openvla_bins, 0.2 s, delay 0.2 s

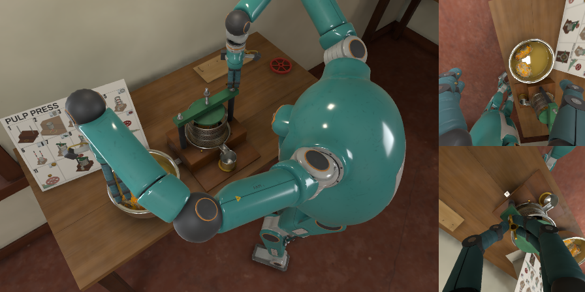R 48 -226 1138, -2 57 82, -1 82 -57, 6, tips 0 -12 145, 12 8 146, -12 13 147. L -261 58 815, -2 56 83, -38 -77 51, 126, tips 0 88 137, 12 -87 139, -12 -87 139. Base. Camera 1104, 2 -56 -83

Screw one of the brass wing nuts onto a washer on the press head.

127 128 128 128 128 128 0 128 128 128 128 128 128 128 127 127 128 128 128 128 128 128 255 128 128 128 128 128 128 128 128 128 128 128 128
